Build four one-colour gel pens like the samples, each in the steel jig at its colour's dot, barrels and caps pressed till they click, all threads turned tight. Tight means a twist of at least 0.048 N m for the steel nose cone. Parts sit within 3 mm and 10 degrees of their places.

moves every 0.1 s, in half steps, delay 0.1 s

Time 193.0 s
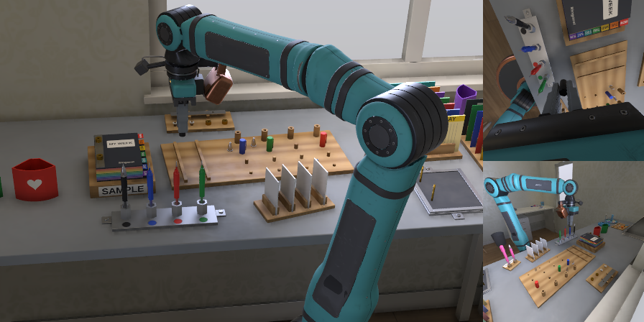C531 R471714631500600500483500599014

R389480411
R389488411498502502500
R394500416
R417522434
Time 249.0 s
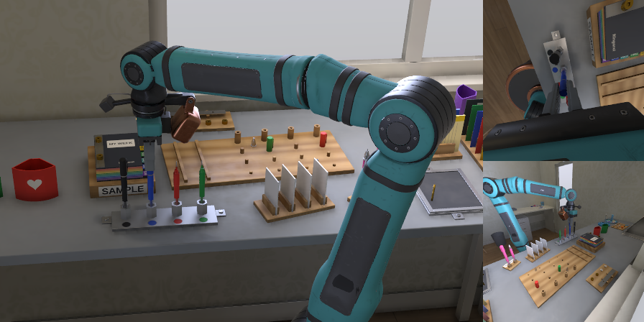C531 R457726612499600500485500599014

R500498498500500500500
hold
hold
R502474498500498500500
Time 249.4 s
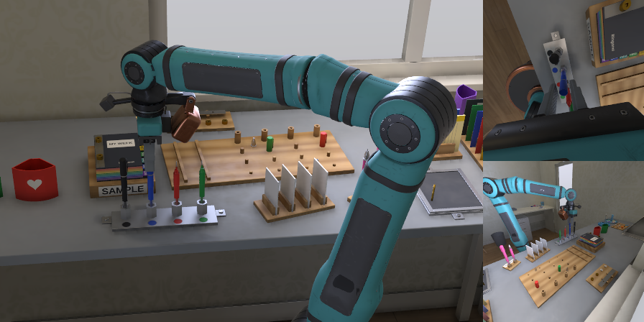C531 R456725612499600500486499599025

R506450503500494500500
R521430525500482500500
R541428551500472500500
R561448578500464500500
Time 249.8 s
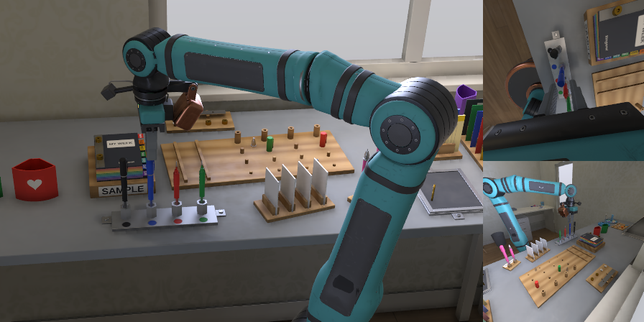C531 R458717614499600500480500598025

R575472595500462498500
R580496604501460498500
R583510607503460499500
R584522606503460499500
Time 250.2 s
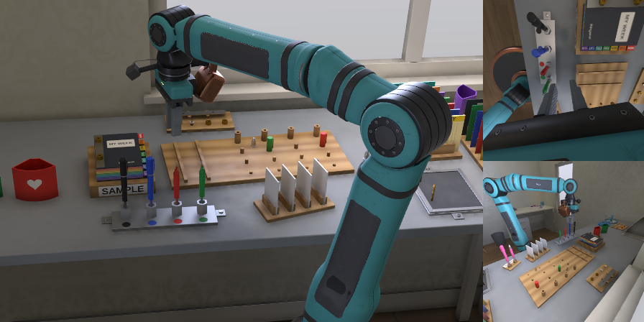C531 R470713630499600499459500591025

R584528606503460499500
R584534604501460498500
R582538605501460498500
R581542603501460498500
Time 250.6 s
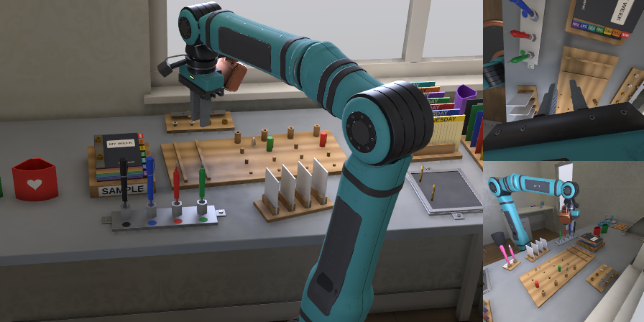C531 R484718648499600499439500579025

R581546600503458500500
R579550600504458498500
R578552599503460497500
R578556599503460497500
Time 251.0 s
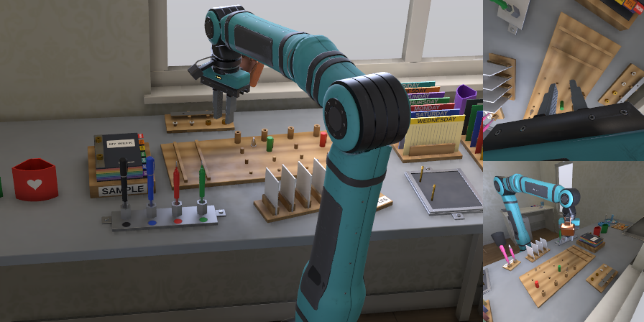C531 R497725665499600499422500562025

R577562597502460499500
R573570593502460499500
R567574584502462499500
R550576560502470499500
